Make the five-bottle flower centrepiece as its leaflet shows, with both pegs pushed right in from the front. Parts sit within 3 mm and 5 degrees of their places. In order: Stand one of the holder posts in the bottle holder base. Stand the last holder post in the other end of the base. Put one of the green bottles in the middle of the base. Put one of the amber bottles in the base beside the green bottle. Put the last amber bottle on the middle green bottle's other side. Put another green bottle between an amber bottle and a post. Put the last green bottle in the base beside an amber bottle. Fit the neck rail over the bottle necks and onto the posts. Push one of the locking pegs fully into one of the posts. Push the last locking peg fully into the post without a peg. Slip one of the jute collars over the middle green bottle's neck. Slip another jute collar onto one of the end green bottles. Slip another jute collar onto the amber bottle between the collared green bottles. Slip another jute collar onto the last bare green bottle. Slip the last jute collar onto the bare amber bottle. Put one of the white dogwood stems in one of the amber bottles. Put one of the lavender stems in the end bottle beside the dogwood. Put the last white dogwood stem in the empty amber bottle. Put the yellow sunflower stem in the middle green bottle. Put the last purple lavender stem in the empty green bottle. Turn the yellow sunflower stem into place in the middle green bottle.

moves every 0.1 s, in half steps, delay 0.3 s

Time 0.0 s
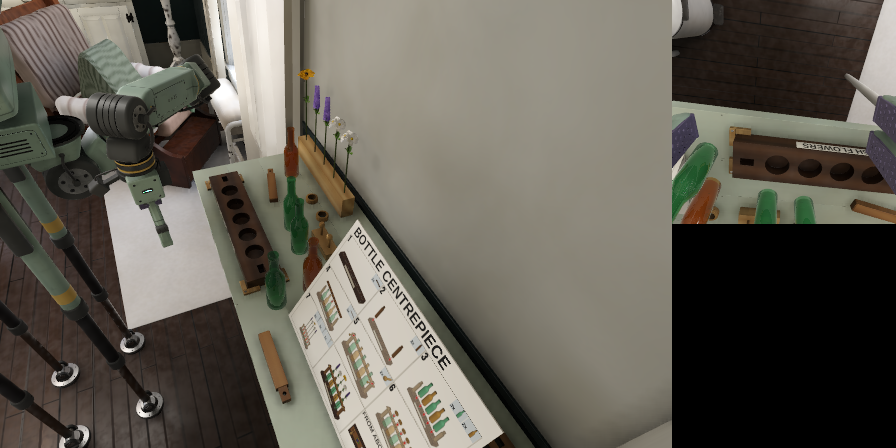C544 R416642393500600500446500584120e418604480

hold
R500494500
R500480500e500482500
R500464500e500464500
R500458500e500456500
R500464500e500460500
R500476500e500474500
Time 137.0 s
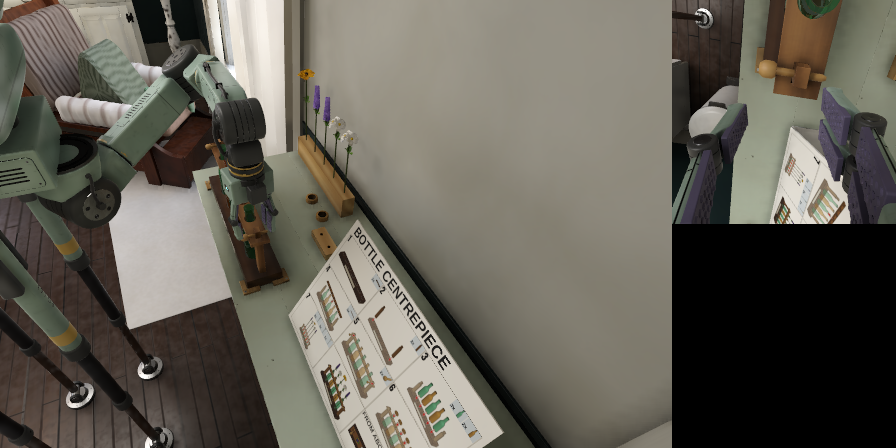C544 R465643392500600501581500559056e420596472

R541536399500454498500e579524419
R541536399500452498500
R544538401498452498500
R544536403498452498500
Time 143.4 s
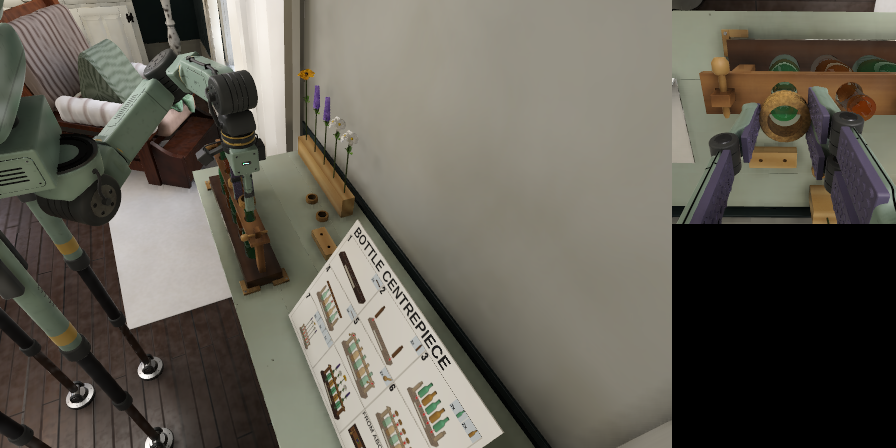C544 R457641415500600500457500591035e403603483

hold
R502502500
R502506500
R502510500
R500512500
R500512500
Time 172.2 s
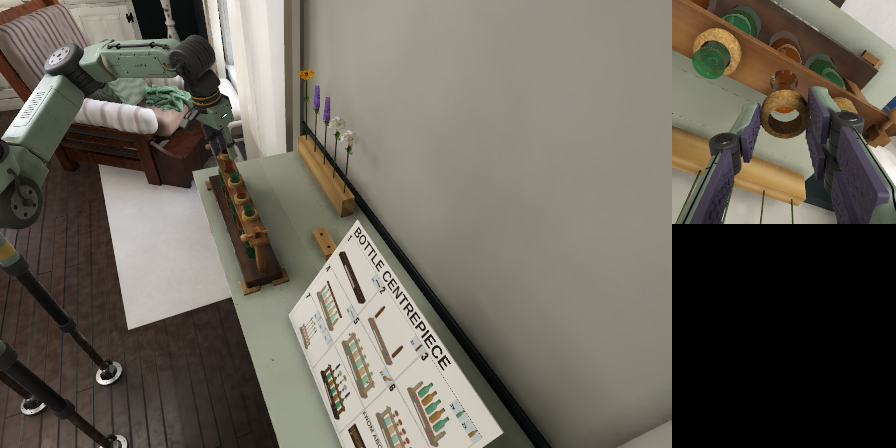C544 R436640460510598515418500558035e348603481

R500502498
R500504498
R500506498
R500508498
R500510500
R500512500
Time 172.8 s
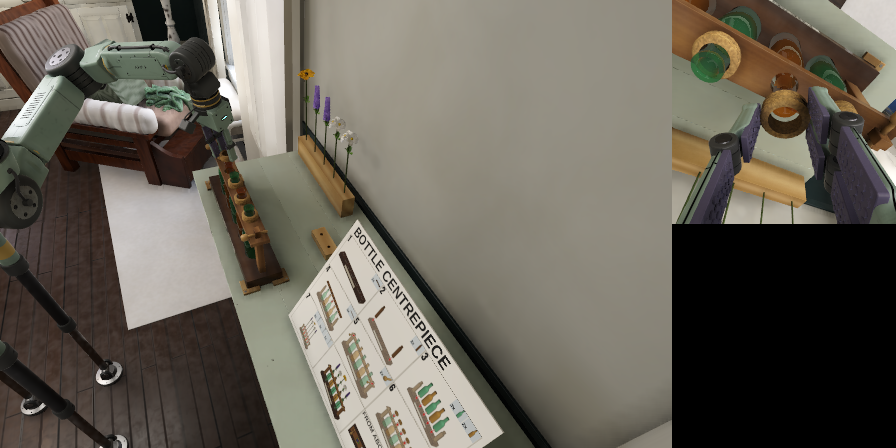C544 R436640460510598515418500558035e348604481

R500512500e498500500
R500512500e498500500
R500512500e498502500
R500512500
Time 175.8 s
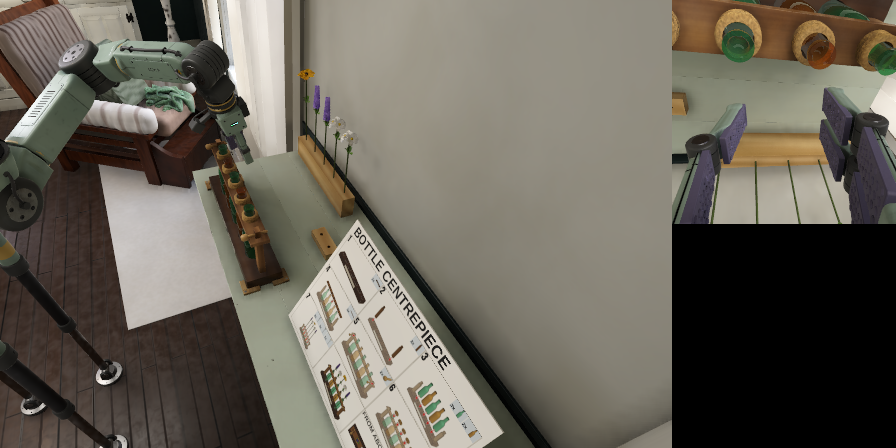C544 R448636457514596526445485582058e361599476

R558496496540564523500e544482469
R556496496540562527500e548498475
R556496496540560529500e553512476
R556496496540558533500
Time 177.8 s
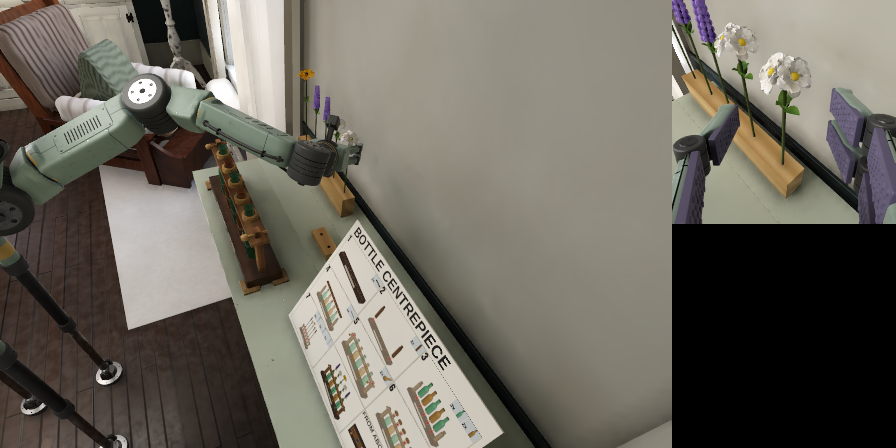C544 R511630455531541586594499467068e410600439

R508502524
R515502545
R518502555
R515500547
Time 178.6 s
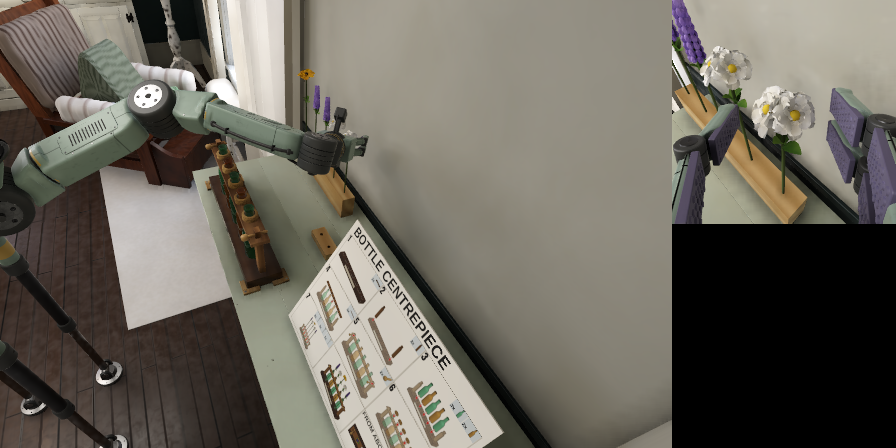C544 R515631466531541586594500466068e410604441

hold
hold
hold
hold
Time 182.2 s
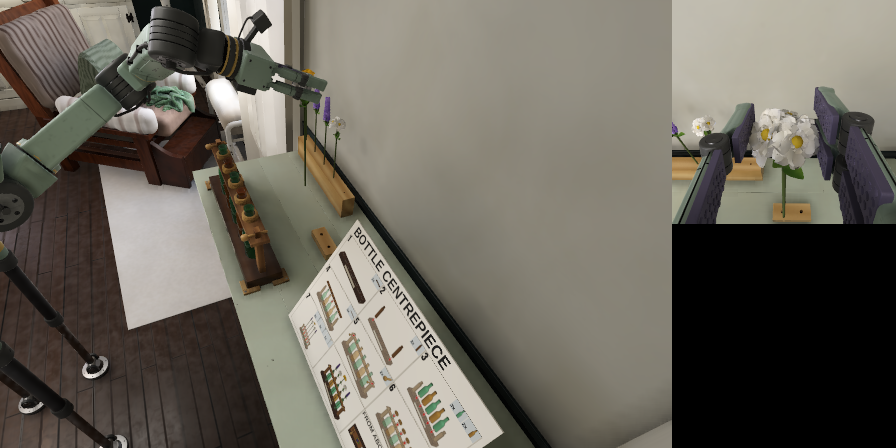C544 R488579431583541539542500409045e383599464

B479520500
B491509500
hold
hold
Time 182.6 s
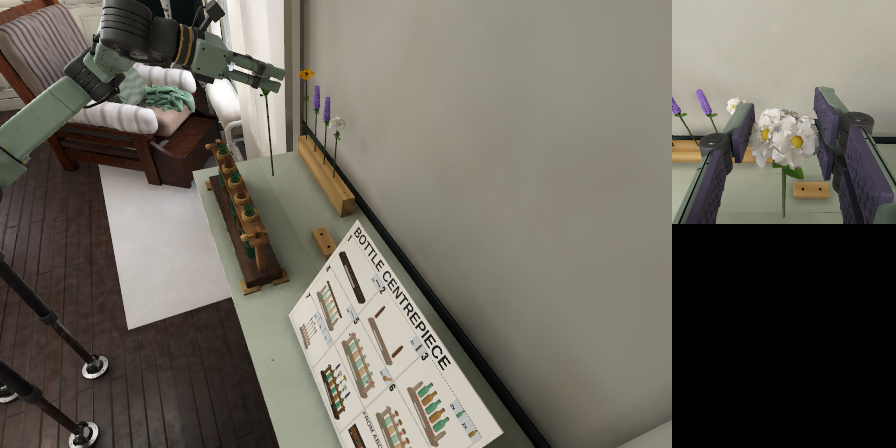C544 R468578438583540539542500409045e364599470

hold
hold
hold
hold
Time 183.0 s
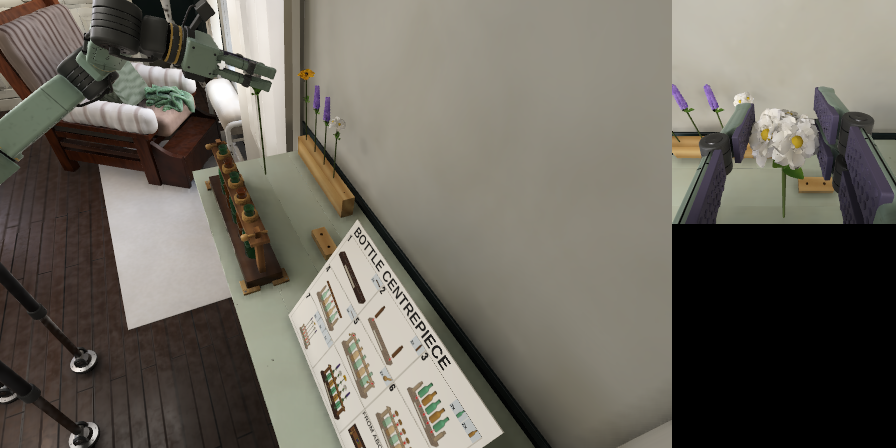C544 R466579439583541539542500409045e361599471

R481500491
R463498480
R452498475
R452502475
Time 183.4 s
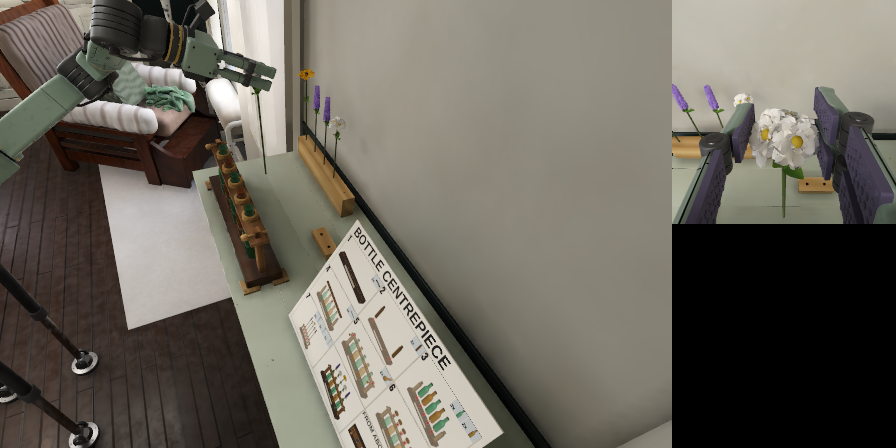C544 R466578439583541539542500409045e361599471

R458508477
R465514480
R479522487
R490524495
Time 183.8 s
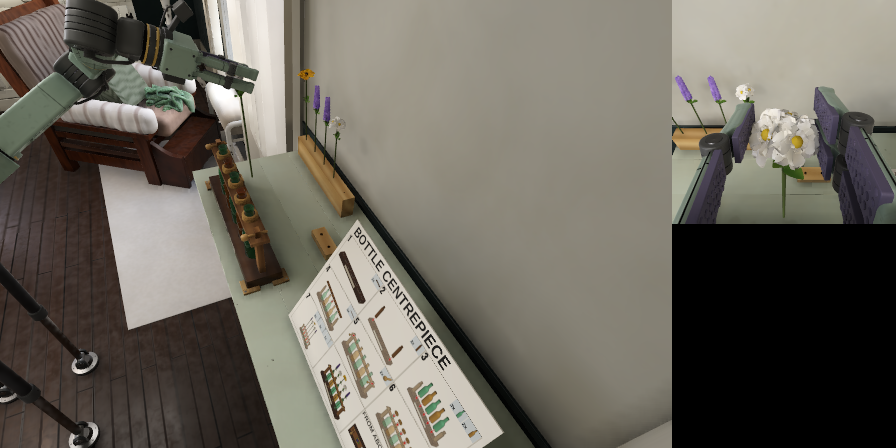C544 R457578434583540539542500409045e358599473

R498516498
R500506500
hold
hold
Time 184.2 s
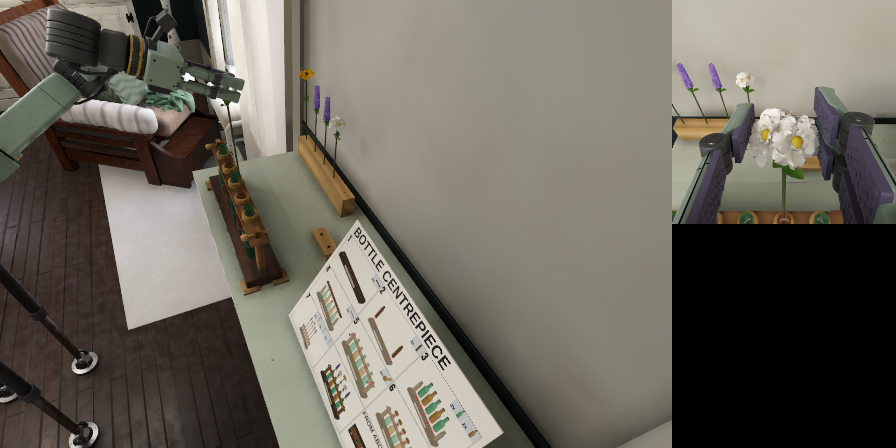C544 R451582431583540539542500409045e357600474

R500510498
R500520498
R500536500
R500554500
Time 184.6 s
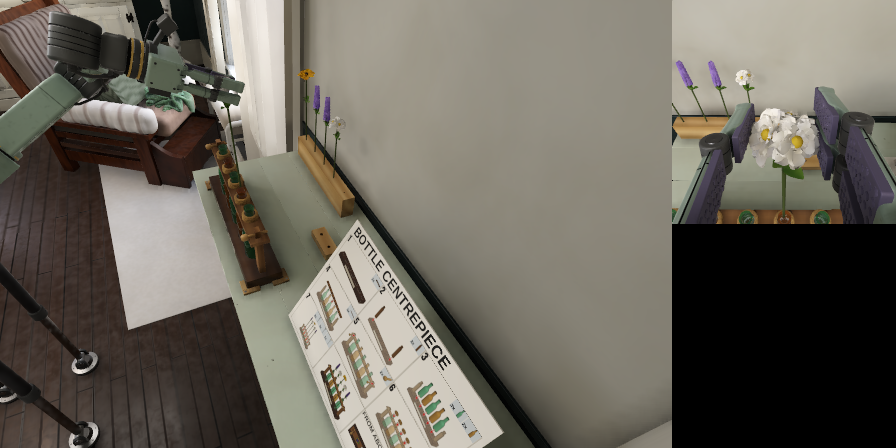C544 R451583431583541539542500409045e357600475

R500576500
R502590500
R500602500e491544521
R500606500e491546519
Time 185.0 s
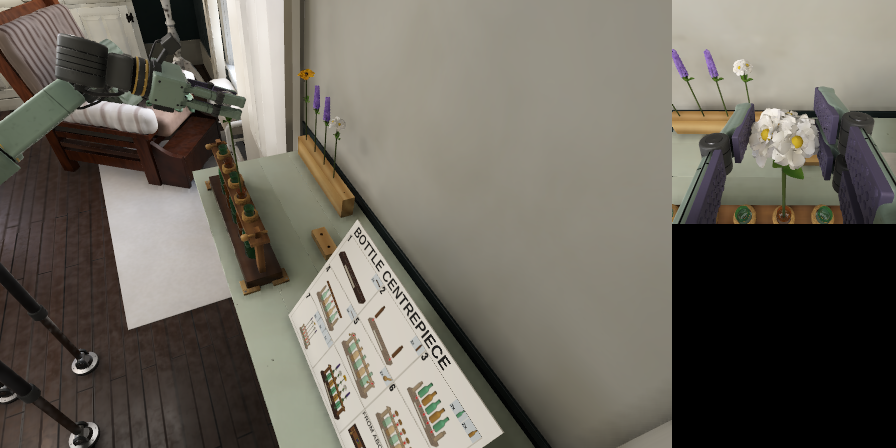C544 R451592431583540539542500409045e357604477

R498596500
R500586500
R500566500
R500548500500500502500
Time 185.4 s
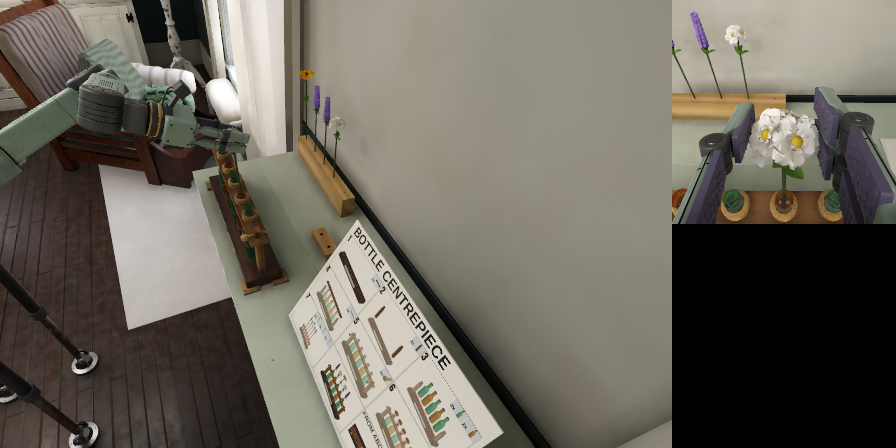C544 R451613431583540539543500409045e356614481

R500530500
R500516500
R500508500
hold
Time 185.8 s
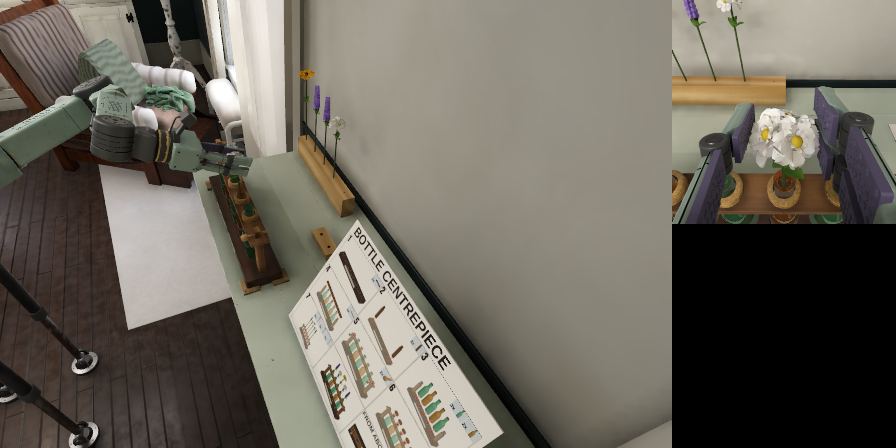C544 R451626431583541539542500409045e355621483

hold
R500502500500500500526
hold
hold
hold
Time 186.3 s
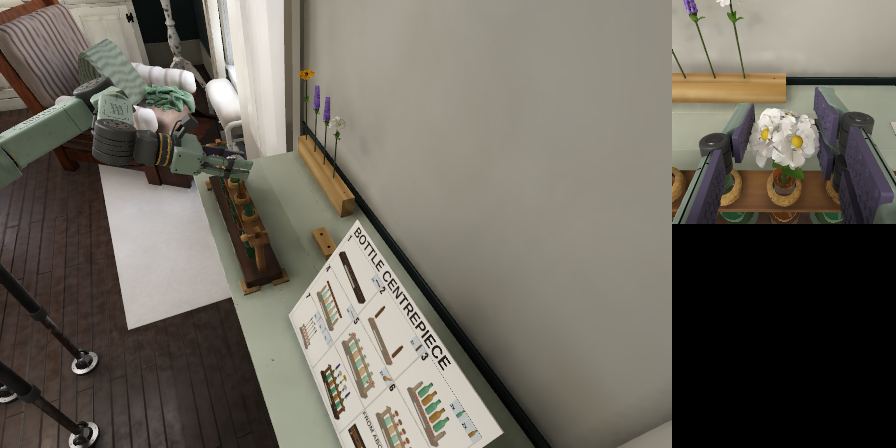C544 R451628431583541539542500409045e355622483

hold
hold
hold
hold
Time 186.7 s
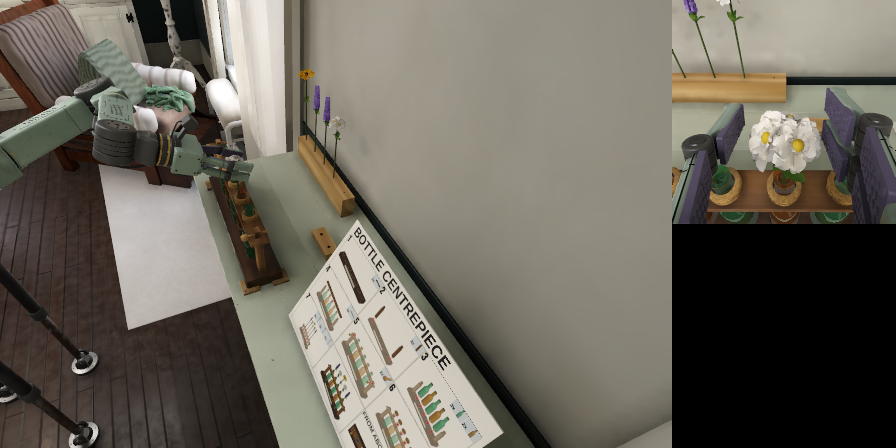C544 R451628431583541539542500409065e355623483

R488500495
R469500486
R450498477
R442498474
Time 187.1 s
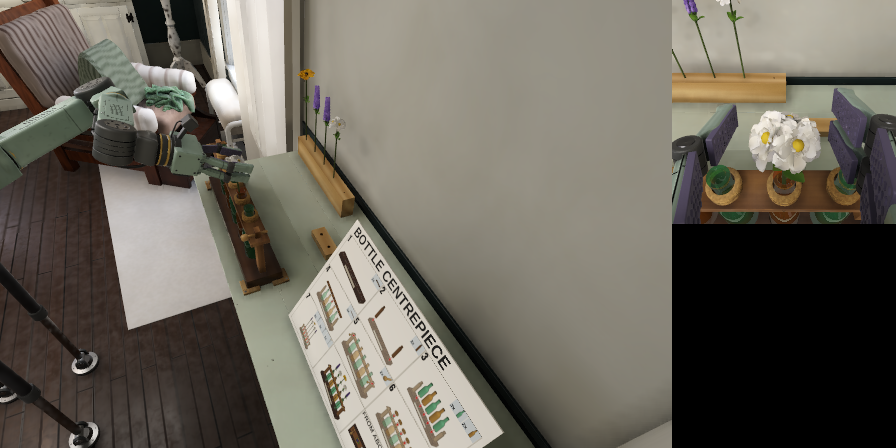C544 R451628431583541539542500409071e355623483

R448492477
R467480484e496472498
R494458494500500500471e496458494
R521438509
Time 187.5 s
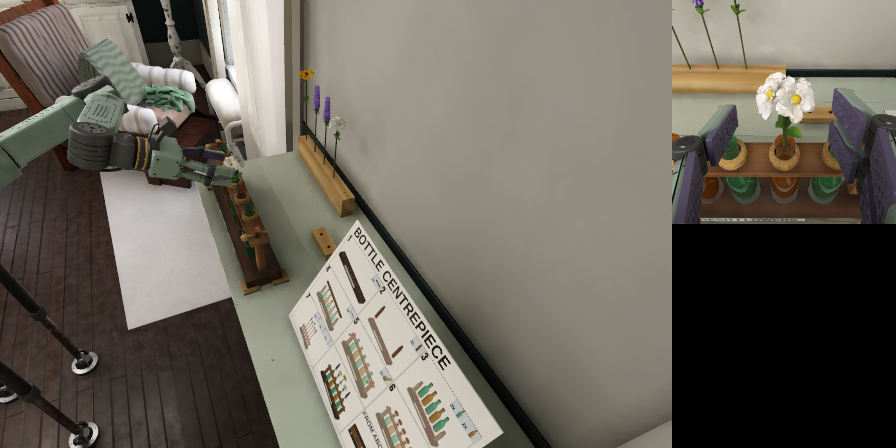C544 R441628426583541539542500409071e354622483

R540430521
R546440535498500500500
R549458547
R552476563
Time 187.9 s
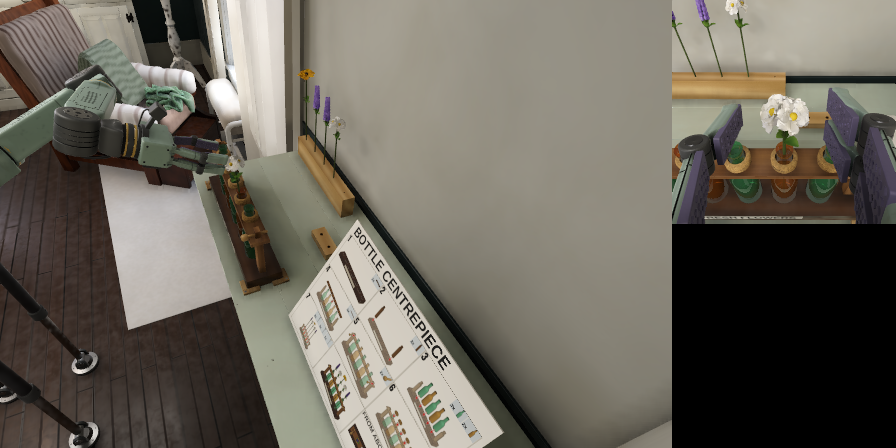C544 R441618426583540539542500409060e353615483

R555496576
R556514588500500498500
R556526594498500498500
R555532597
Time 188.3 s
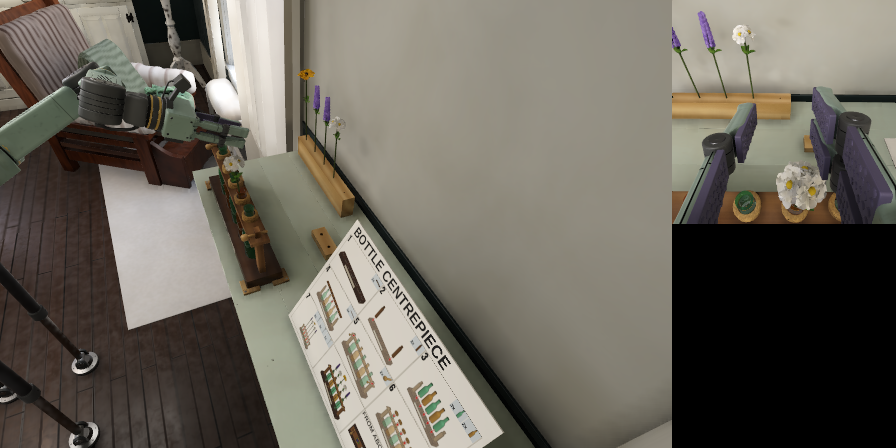C544 R452610437583541538542499409042e352614483

R553536599
R555536599500500498500
R553538597
R553538597500500498500
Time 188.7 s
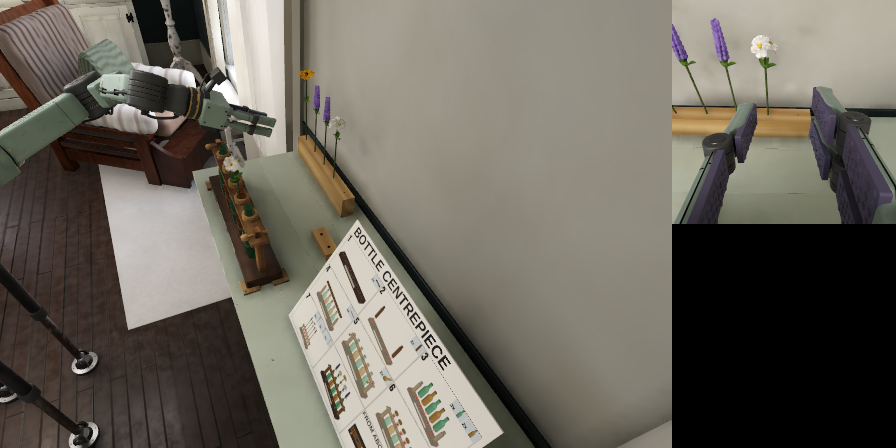C544 R464615457583542538542498409042e348621486

R553538599
R552536595498500498500
R552532587
R549526573e517508491
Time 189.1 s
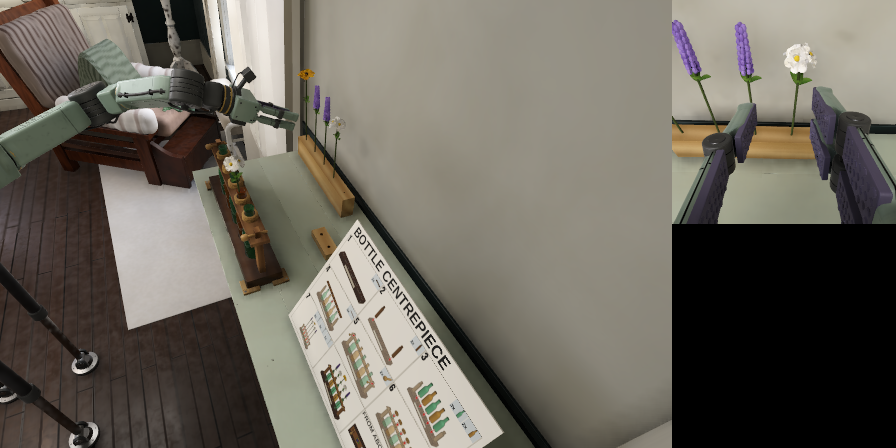C544 R475622477583541538543498410042e347628488

R544520553e521502489
R536510532e523500490
R525504516
hold
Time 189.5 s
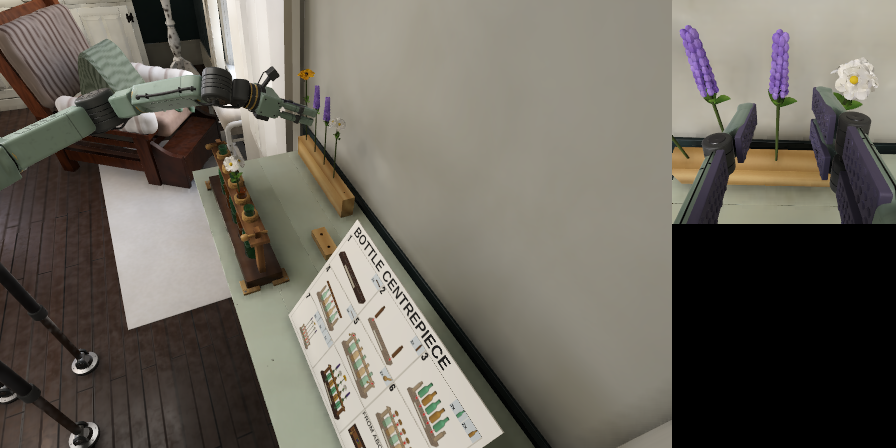C544 R486628495583541538543496410042e350632487

R502502502
hold
hold
R518500505
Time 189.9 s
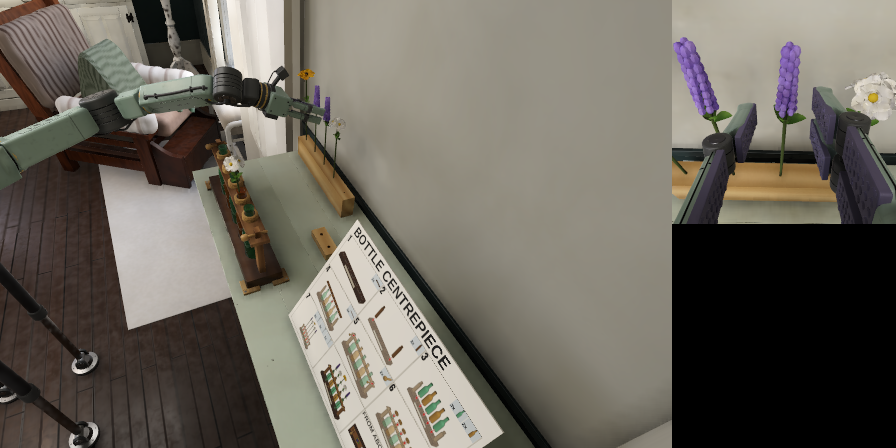C544 R490629498583541538543497410042e354631485

R535500510
R541500511
R537500514
R527500512
R519500509500500498470
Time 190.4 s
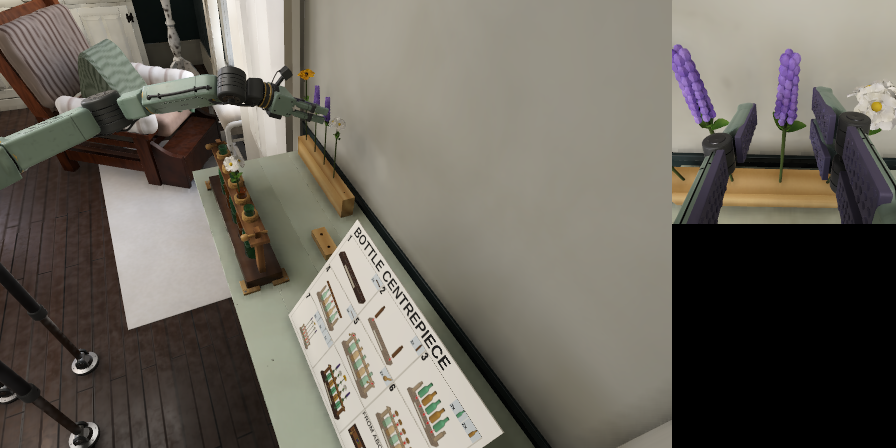C544 R494629499583541538543497410042e357631483

R510500505
R506500502
hold
hold
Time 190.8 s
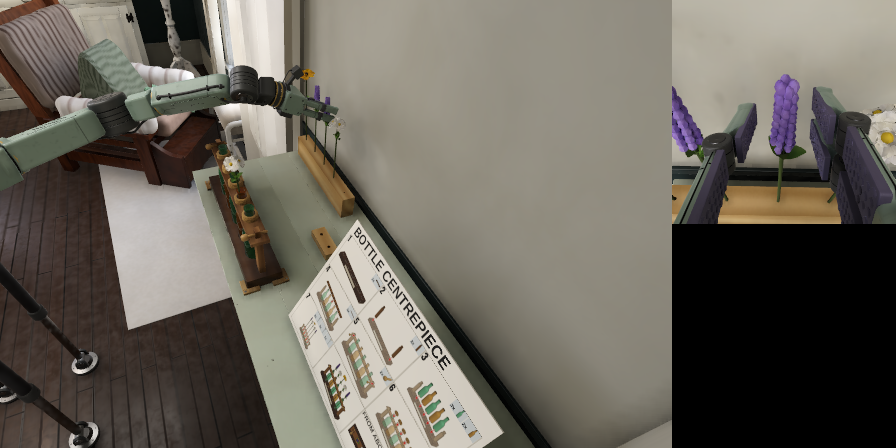C544 R500629502583541538543496410042e362630479

hold
hold
hold
hold
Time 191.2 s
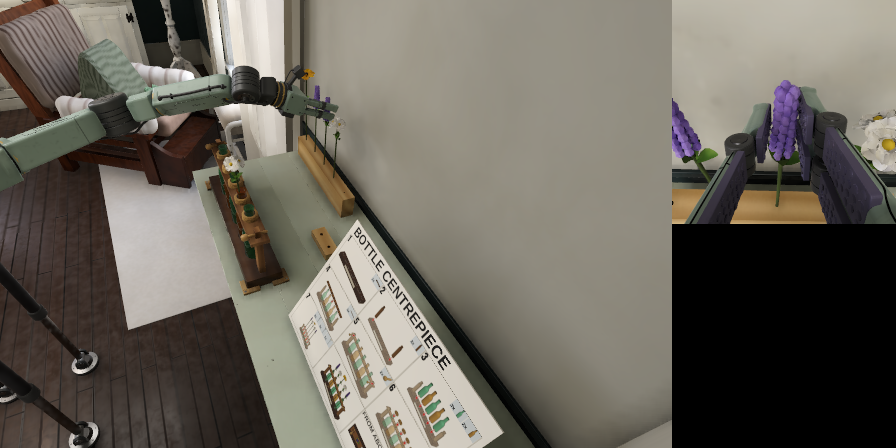C544 R501629502583541538543496410019e363630478

R500478500500500500490
R500456500
R500438500
R500434500
R500434496502500502500
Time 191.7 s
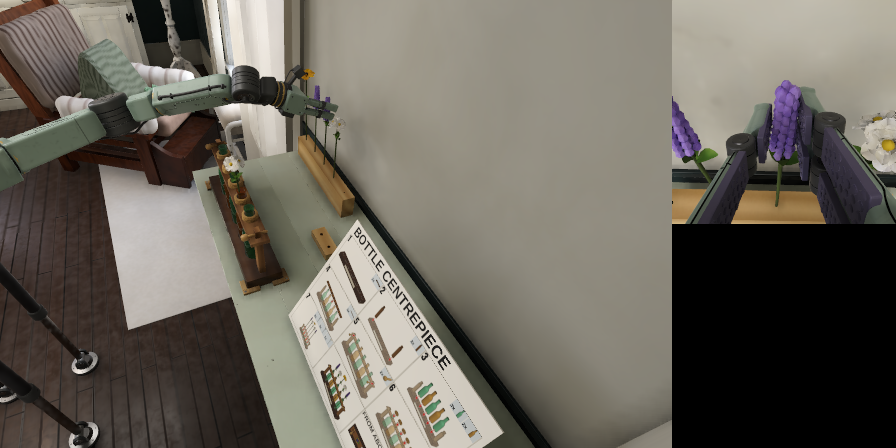C544 R501628502583540537543496410018e363629478

R495434488
R484440467
R470448442e480470507
R461456422e475474512
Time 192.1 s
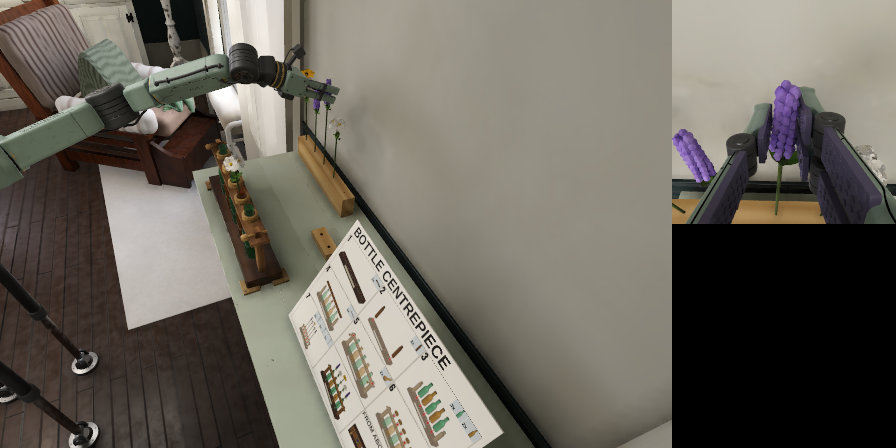C544 R501617502583541537543496410018e365622476

R456462413e475476512
R453464403e477476510
R451466403e480476505
R452468405e490474499
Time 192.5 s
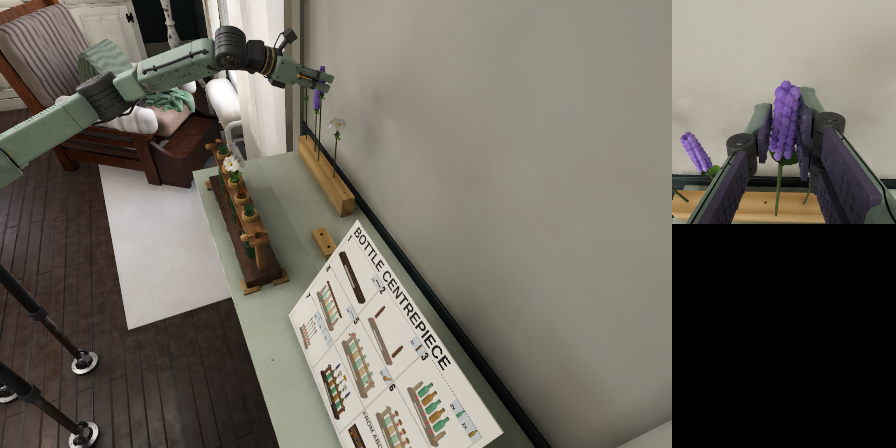C544 R495604491583540538543497410017e362616477

R451466403e490472497
R454466405e497468490
R454466405e499464486
R454468405
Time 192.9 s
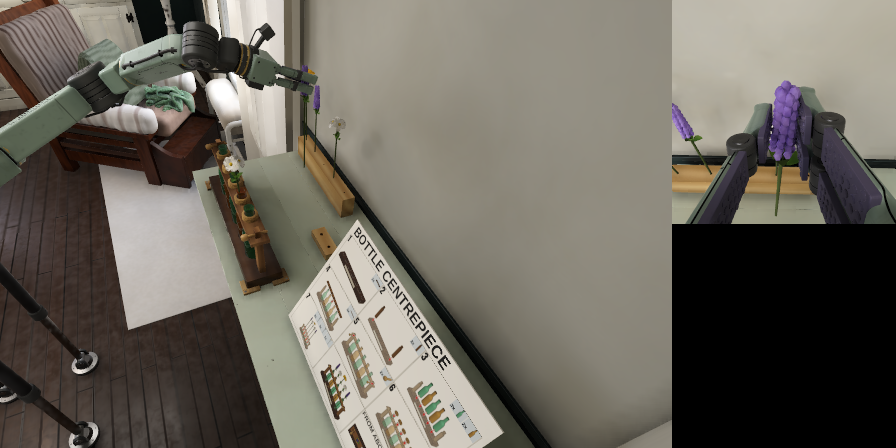C544 R485596471583540538542497409017e358610478

R451466403
R451464403
R453466403e528484470
R454466405e534488466
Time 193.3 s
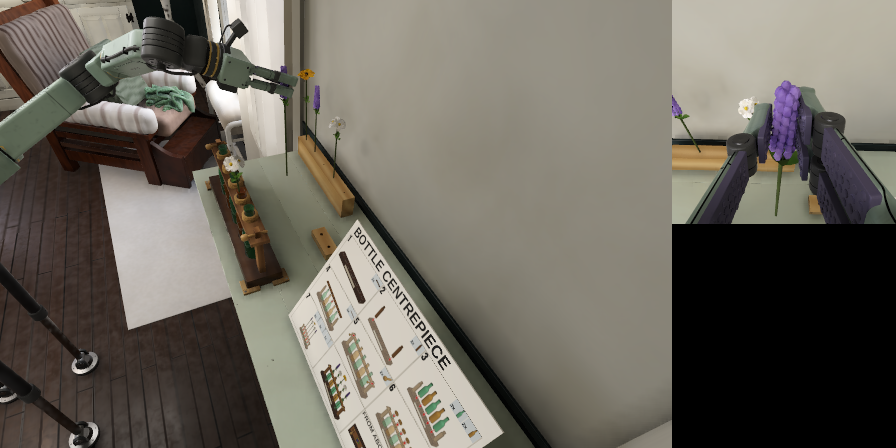C544 R476590453583540538542497410017e358603476

R456470407e528478464
R460478418500500500500e518470467
R467490432
R481510459
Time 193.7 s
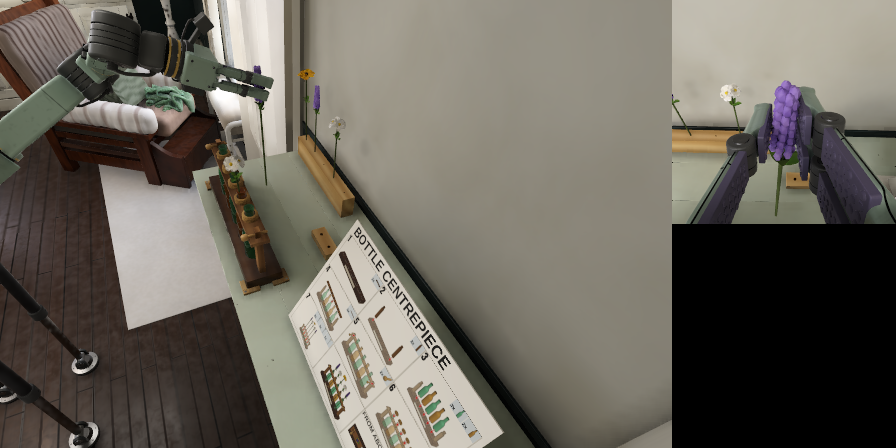C544 R465582431583541537542497409017e363599469

R491522481
R498518494
hold
R500500500
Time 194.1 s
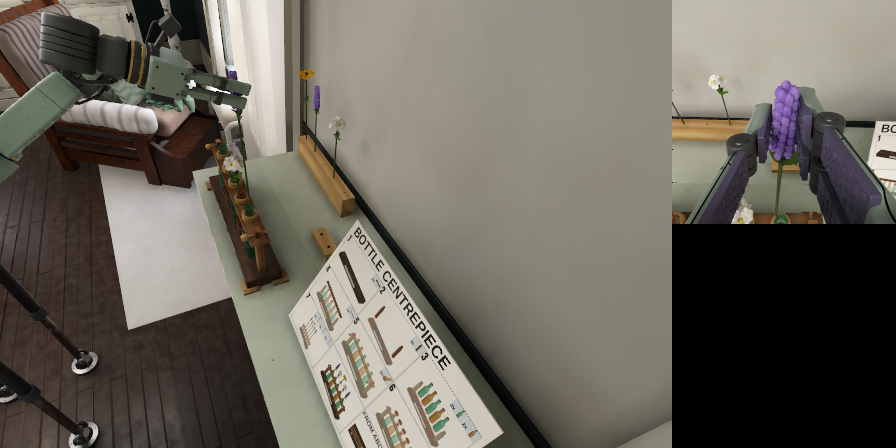C544 R458579417584540537542497409017e366594464

hold
hold
R502502494
R505504490
R503510492
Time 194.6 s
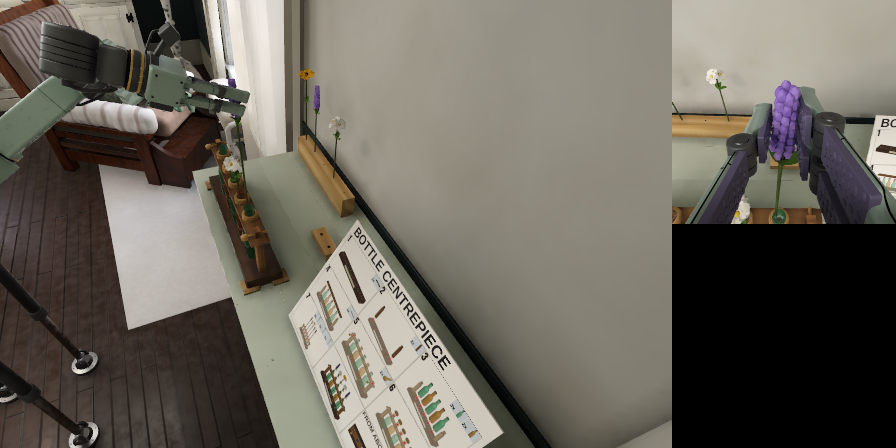C544 R458582416583541537542497409017e366595464

R502516498
R500534500
R500554500
R500576500
